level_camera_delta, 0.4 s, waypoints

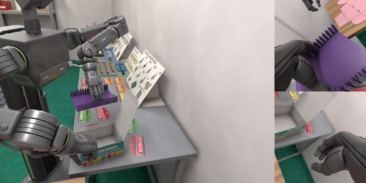R -129 429 346, 0 100 0, 72 0 70, 13, tips 13 26 105, 20 52 105, 5 52 105, -8 33 56, -18 32 50. L -178 416 676, 1 100 0, -45 1 89, 81, tips 11 5 103, 17 -98 99, 4 -91 102, -10 -97 98, -24 -98 78. Base. Camera 643, 3 49 87, 100 -6 0

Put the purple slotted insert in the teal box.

R500500500500500500499t500500500i500500500m500500500r500501499l500500500 L516573423499506500500t502516494i500498499m499491497r499496498l500500500 B500500500
